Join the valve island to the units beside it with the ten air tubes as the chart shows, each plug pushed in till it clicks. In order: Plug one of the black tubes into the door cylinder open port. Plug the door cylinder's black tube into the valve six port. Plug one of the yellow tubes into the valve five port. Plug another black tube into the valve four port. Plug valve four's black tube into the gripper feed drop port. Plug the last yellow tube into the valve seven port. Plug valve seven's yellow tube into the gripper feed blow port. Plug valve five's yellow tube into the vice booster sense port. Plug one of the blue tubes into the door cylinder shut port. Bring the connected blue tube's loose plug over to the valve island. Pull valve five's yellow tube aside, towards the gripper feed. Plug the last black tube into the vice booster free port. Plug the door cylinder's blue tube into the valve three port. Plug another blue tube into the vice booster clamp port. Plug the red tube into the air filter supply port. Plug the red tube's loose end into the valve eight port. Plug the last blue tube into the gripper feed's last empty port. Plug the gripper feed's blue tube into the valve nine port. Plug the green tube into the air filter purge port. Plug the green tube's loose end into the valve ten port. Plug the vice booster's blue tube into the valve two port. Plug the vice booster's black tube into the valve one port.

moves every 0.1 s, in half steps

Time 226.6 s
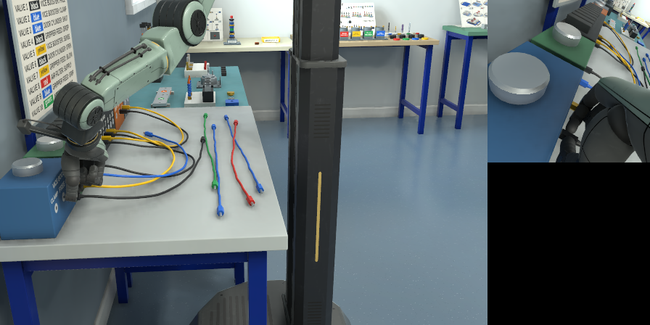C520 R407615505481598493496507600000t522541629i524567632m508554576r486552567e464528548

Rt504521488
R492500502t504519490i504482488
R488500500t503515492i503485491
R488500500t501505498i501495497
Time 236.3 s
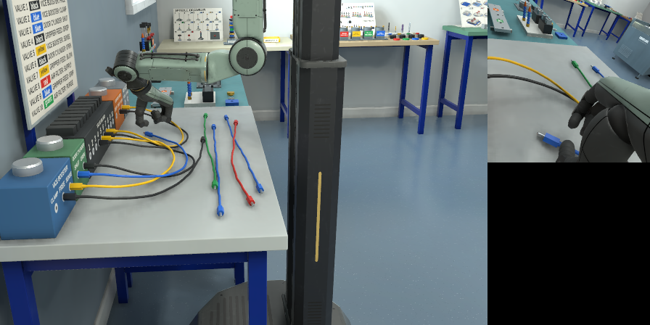C520 R424618651481597518569500572010t522536628i524577630m508553589r487548579e502556609

R490540514
R492536510502498500500
R496528504
R500518500
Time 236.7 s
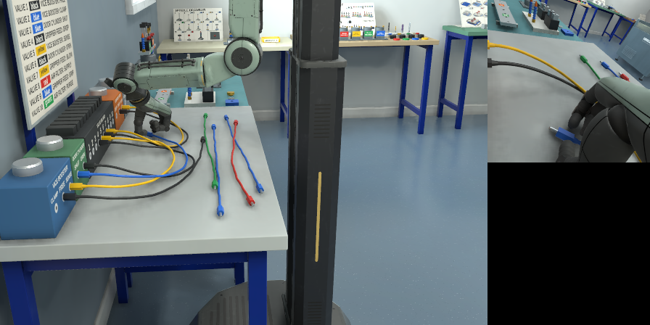C520 R422626654481597518568500573010t522536628i524577630m508553589r487548579e499556609

R500510500
hold
R500500500
Rt500501500i500499500
Rt500505500i500495500
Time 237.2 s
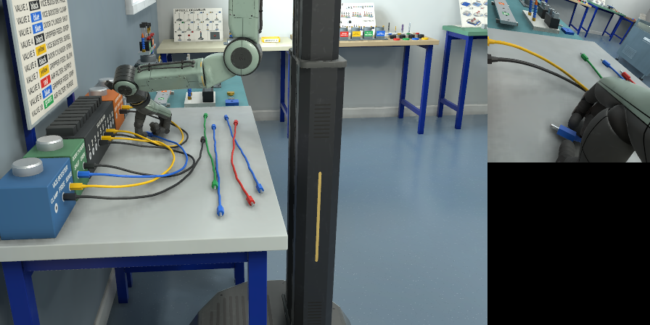C520 R422627654481596518568500573010t522536628i524577630m508553589r487548579e499556609

hold
Ri500495500
Ri501495500
Ri501495500
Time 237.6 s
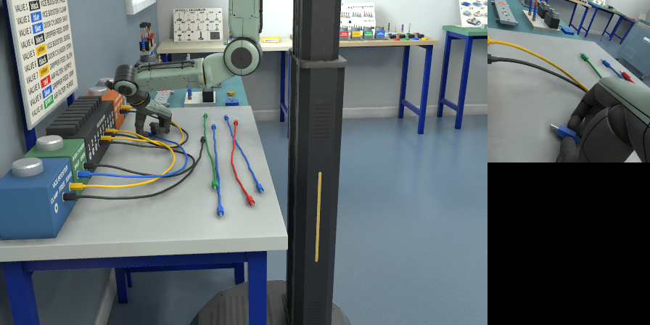C520 R422627654481596518568500573003t522540629i524572631m508553589r487548579e499556609

Rt500498500i499500500
Rt500499499i500499499
R500498500t500502498i500498498m500500497r500500497
R500484500t501504498i501495498m500500496r500500496
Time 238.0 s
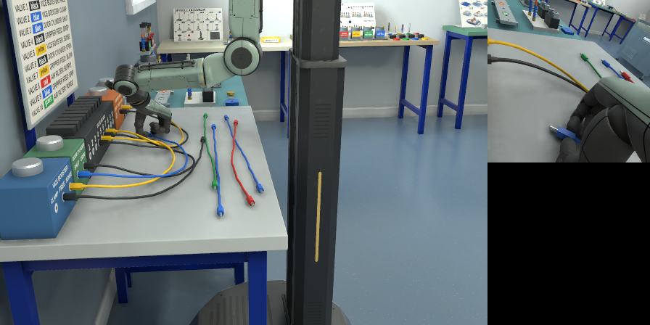C520 R422627654481596518568500573003t522539628i524570630m508553589r487548579e499556609

R500468500
R500456500t501504499i501496499m500500496r500500497
R500452500t500502500i500497500m500500496r500500497
R500468500i500498499r500500497
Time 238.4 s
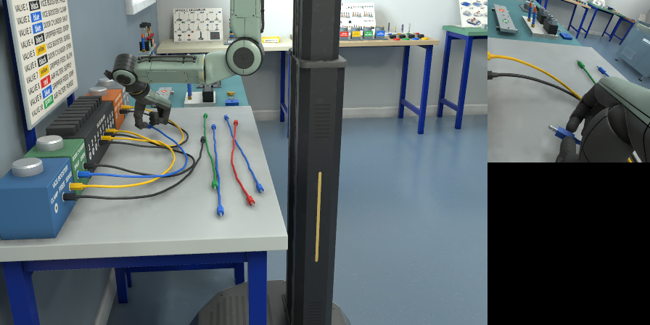C520 R422620654481596518568500573001t523540628i525568630m508553584r487548575e501556609

R500490500500500500500m500500496r500501497
hold
Rr500502498
R498494498i500497499m500500501r500501500
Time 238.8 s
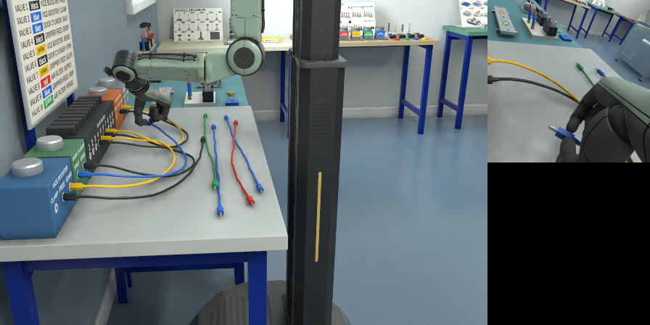C520 R423617654481596518568500573001t522540628i525568630m508553580r487550571e501556609

R498470488502494498500t500505498i501495498m500500501
R497442476502488498500t501508496i502492496m500501499r500500499
R497420466504482496500t501510496i502491495m500501497r500501498
R497410462506478494500r500501497
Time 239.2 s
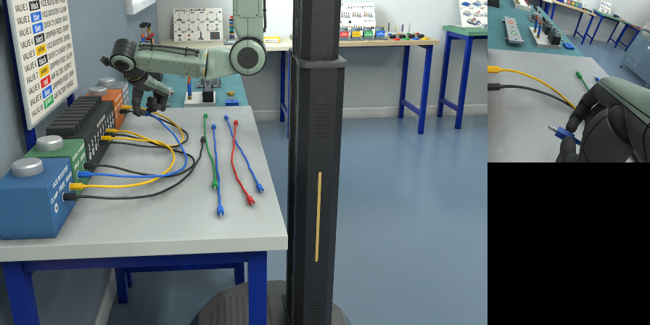C520 R422606649481596518562497579001t523541628i525568630m508554579r487550570e503556609

R497410462508472498500t501512495i502489494
R497414460508468502500i502488494
R497426454510466506500t501513494i502487493r500500501
R496438444510466508500t501513494m500500501
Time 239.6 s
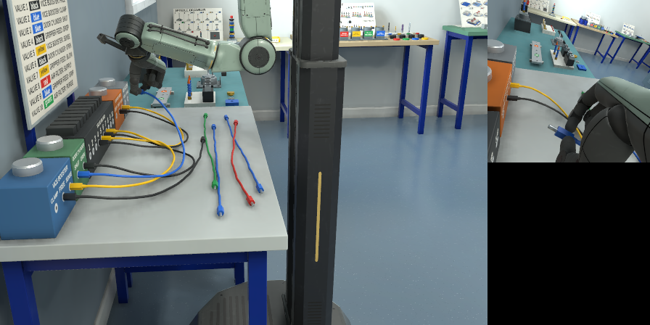C520 R421589641476595520545493589000t523541628i526568631m508554577r487551568e509555611

R486456428510466508500t501514493i501486492
R477470413510466508500t501515493
R477484403508468508500i502485491
R483494397506468506500t502515492
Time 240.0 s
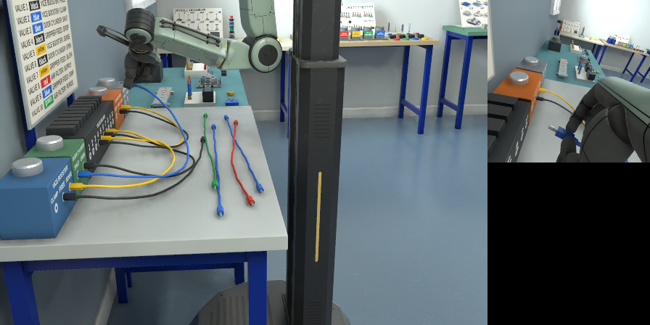C520 R417579622464591520520487597000t522542629i524568631m508554578r486551569e511555614

R493506398504466504500t503516492i504484490
R505518402502468502500
R517542418502474496500t503517491i504483489m500500499
R520568437504480488500
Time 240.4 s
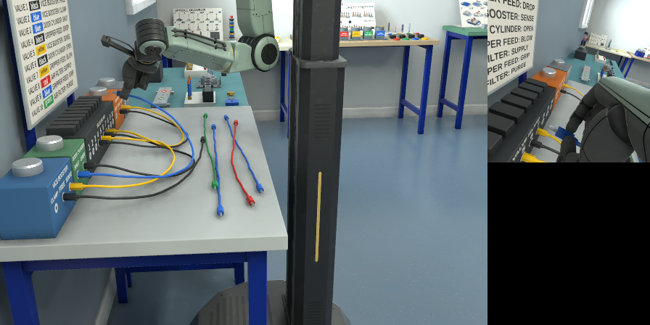C520 R417583601459590515498483598000t522542629i524568631m508554578r486551569e509555618

R507590456509490482500t503518490i504482488r500500499
R493598470511498478500
R485594474513502480500t503519489i504481487m500500499
R485582476515502484500
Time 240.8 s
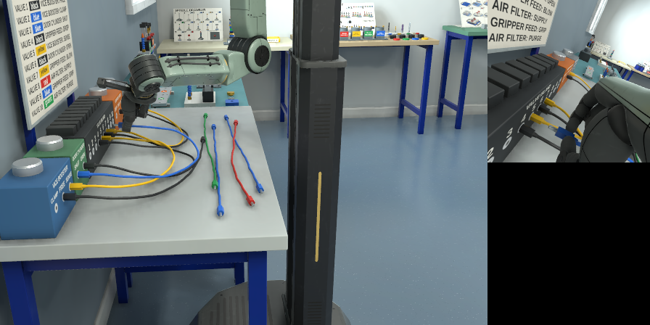C520 R417604593471593523492474596000t522542629i525568631m508554577r487551569e502556612

R489568482508500490500
R492550486502500496500
R498526494
R500508498t503520489m500500499r500501499
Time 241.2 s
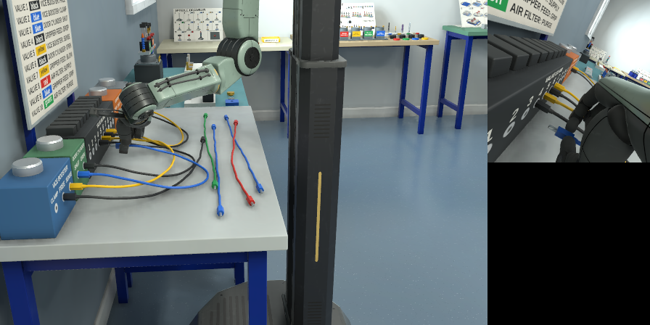C520 R416615591475593527492470595000t522542629i525568631m508554577r487551569e496556606

Rt502518490i503482488
Rt501514493i502486491m500501498r500501498
R498498500t501509496i501490494
R482498499500502498500
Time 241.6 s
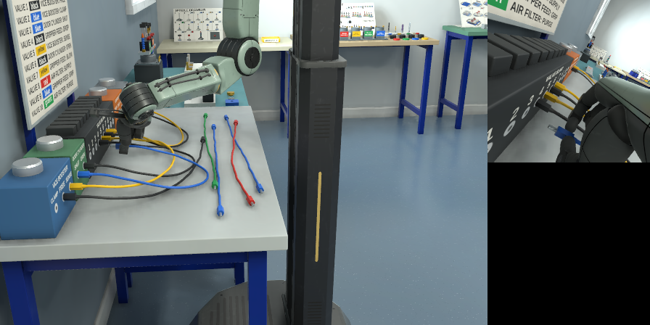C520 R416615590475593527491470595000t522542629i526568631m508554575r486552567e496556606

R468498499500506496500
R464500497500506496500m500500501
R470500497500504496500r500500501
R484498499
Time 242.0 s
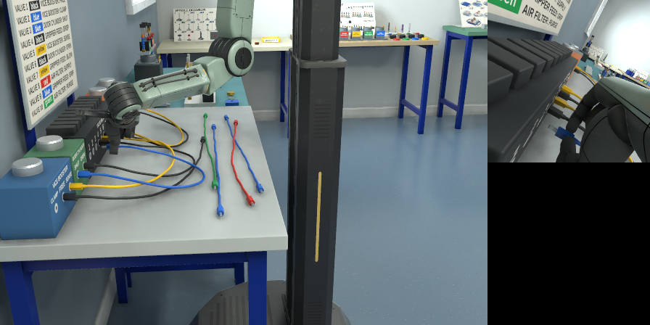C520 R409615590479594528494470595001t522541629i524568631m508555575r486552567e490555601

R496498500500502500500
hold
hold
R492500498
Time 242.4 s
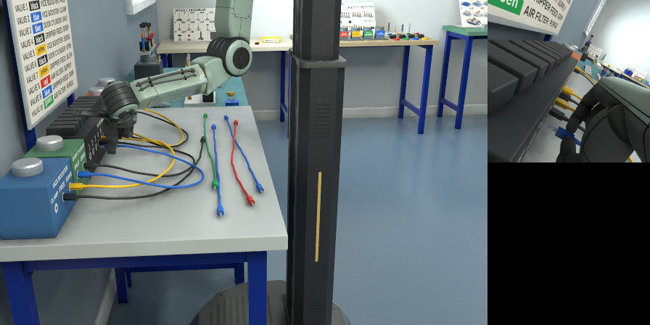C520 R408615590479594528495470595001t522541629i524568631m508555575r486552567e489555601

R486500498
R486500500
R488500500
R488498500
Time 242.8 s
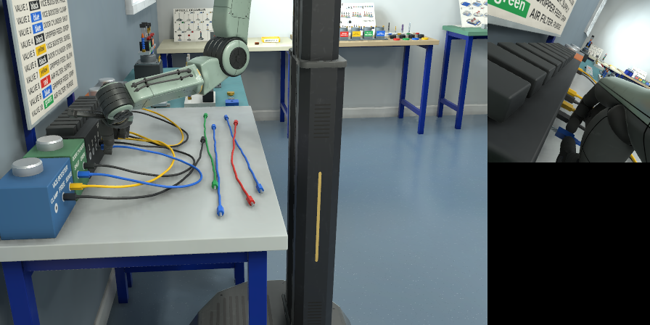C520 R405615590479594528495470595001t522541629i524568631m508555575r486552567e488555599

R488498500
R490500500t501510495i502489493
Rt502512494i503487492
Rt502514493i503486491
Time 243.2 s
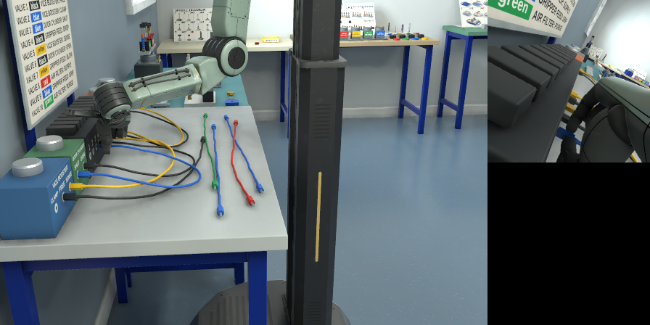C520 R404615590479594528495470595001t522541629i524568631m508555575r486552567e487554599

Rt503516492i504484490
Rt502518491i502482488
Rt503520489i503480486
Rt503518491i504482488
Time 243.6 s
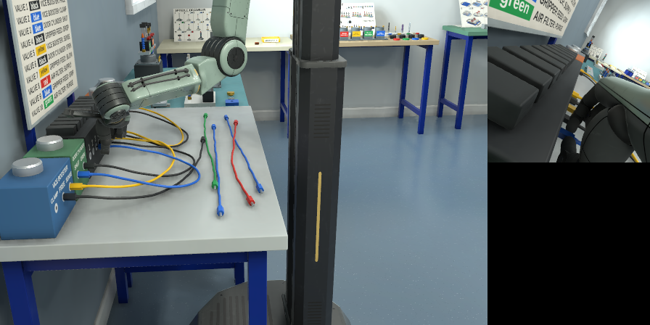C520 R404615590479594528495470595000t522542629i525568631m508555575r486552567e486554599

R498500498t503519489i504480486
R496500498
R494500498t502514493i503486491
Rt501505498i501495497
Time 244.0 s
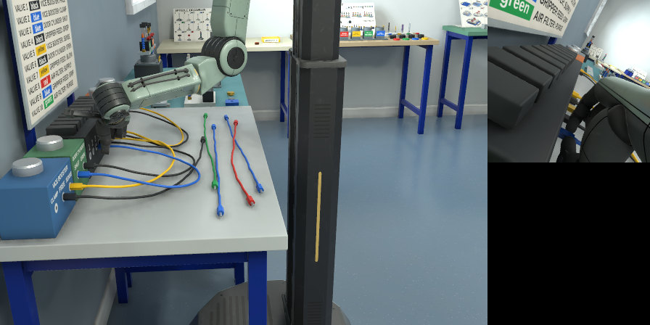C520 R404615590479594528495470595000t522542629i525568631m508555575r486552567e486554598

R494500498t500499500i499500500
Ri499501500
Rt500498500i500501500
Ri500501500
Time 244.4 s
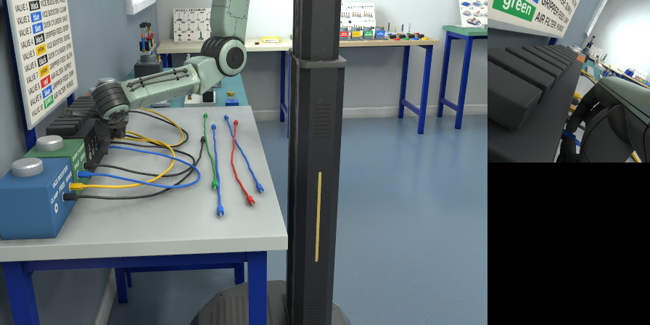C520 R403615590479594528495470595002t522541629i524569632m508555575r486552567e486554598

Rt500497500i500503500
Rt500495500i499508499m500499504r500498503
Rt500496500i499507499m500499507r500497507
Rt500499500i499504499m500500507r500497508
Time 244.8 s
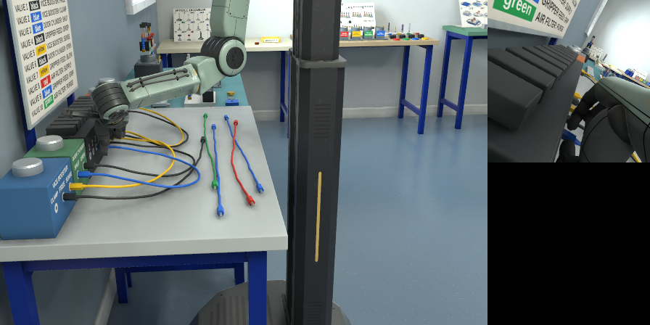C520 R403615589479594528495470595009t522536629i524576631m508554579r487550570e486554598

R502500500m500500507r500498508
R518502503500500502500i500499500m500499506r500499505
R534504503m500499505r500500504
R528504503498498502500m500499504r500500502
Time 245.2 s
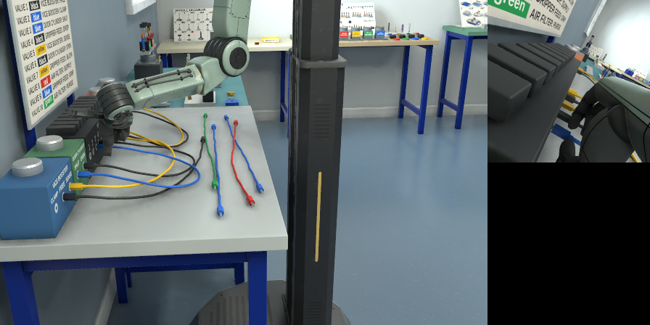C520 R407615590478594528495470595008t522537629i523576631m508553587r487548579e489555600

hold
R500502502500500500500
Ri500498500
Rt501504500i501495500
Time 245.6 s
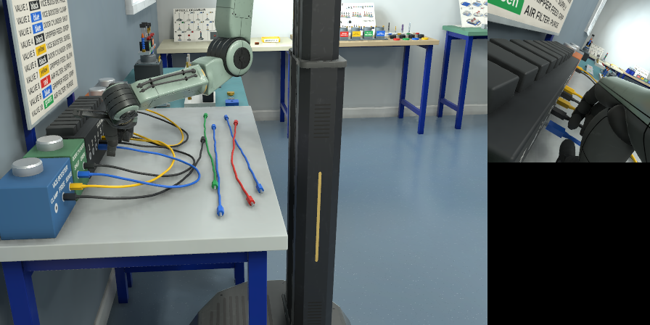C520 R408616590478594527495471596008t522537629i524576631m508552589r487548580e490555601

hold
Ri500495500
Rt500502500i500495500
Rt500502500i501495500
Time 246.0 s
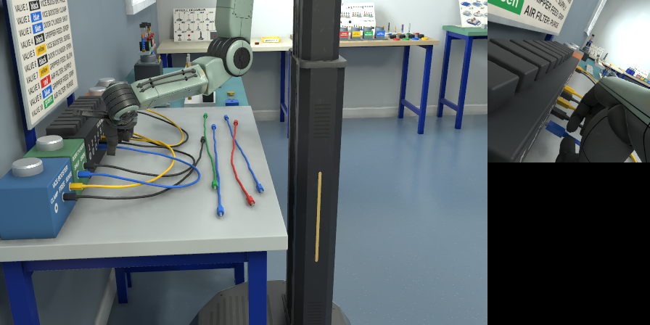C520 R408615590478594527495471596001t523541629i524570631m508552589r487548580e490555601

Rt500503500i501495500
Rt500504500i501495500
Rt500504500i500496500
Rt500505500i500500499
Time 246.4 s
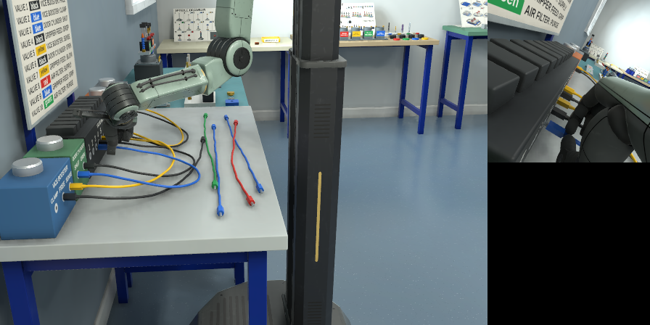C520 R408615590478594527495471596000t522544629i525565632m508552589r487548580e490555601

Rt500504497i500495497
Rt500504497i501494497m500500498r500500498
R498498498m500500497
R488496498r500500497
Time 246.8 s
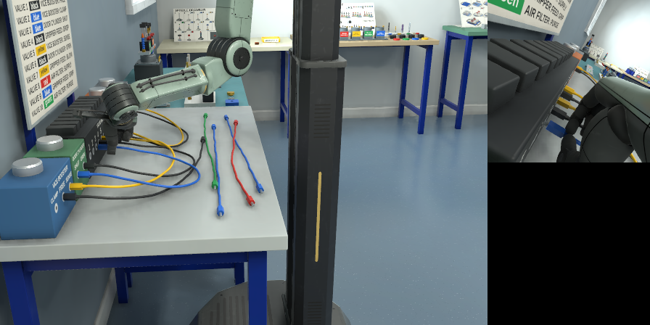C520 R408616590478594527495471596000t522544629i525565631m508552588r487548579e490555601

R478494495m500500498
R470494491
R464494487
R468492489
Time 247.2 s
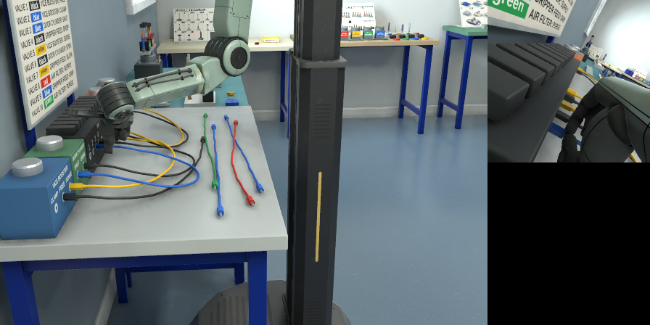C520 R406615590479594528495470595000t522546628i525565632m508552586r487548576e487555599

R468490491t501503499
R466490497t501503499m500500499r500501499
R466492503
R468498503i502493496
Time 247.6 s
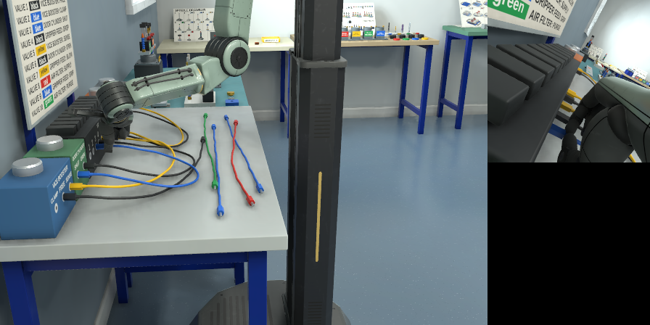C520 R406614590479594528495471595000t522545628i525565632m508552585r487549576e487555599

R474502499t501505498
R490504498i502493496m500500499r500500499
R504504496t501506497i501492495
R506504496
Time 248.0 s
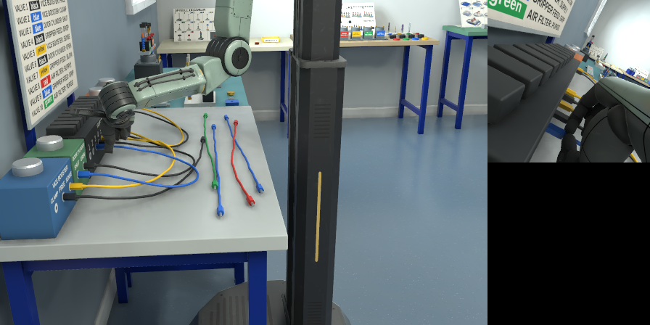C520 R406615590477593527495471596000t522545629i525565632m508552585r487549575e489555600

Rt501508497i501491495m500500499r500500499
R504500500
Rt501509496i502490494m500500499r500500499
Rm500500499
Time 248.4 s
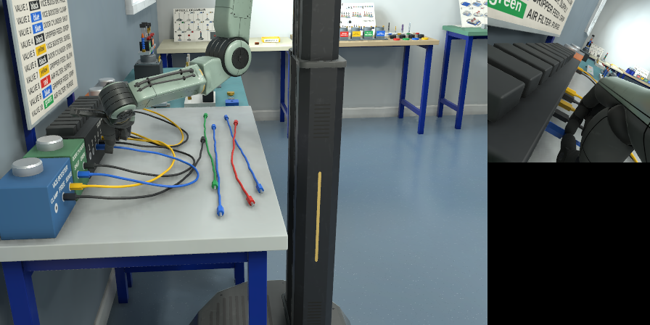C520 R406615590478594527495471596000t523545629i525564632m508552583r487549574e489555600

Rt500505496i501495495m500500501r500500501
Rt500499499i500503498m500500503r500499504
Rt499494500i499509499m500499505r500499506
Rt499493501i499510500
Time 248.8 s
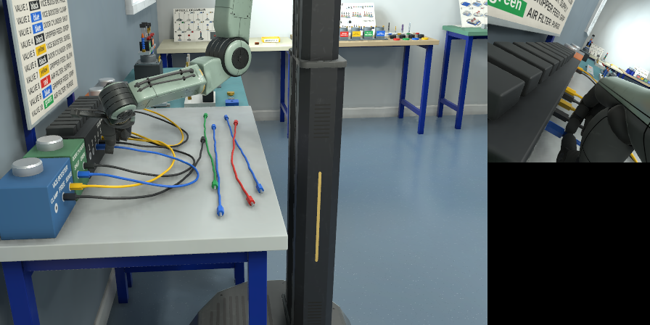C520 R407615590478594527495471596000t523544628i525567630m508552586r487548577e489555601

Ri499507501m500500503
Rt500498500m500501502
hold
R502496498
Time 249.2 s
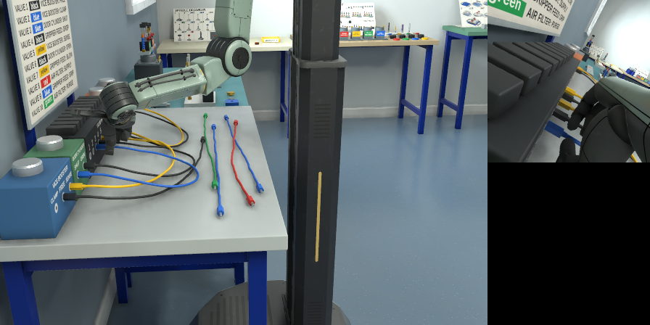C520 R407615590478594527495471596005t522539629i524574631m508552589r487548580e489555601

R512480492
R524462487500498500500
R539454477498484500500
R551456470494470500500t500499500i500501500
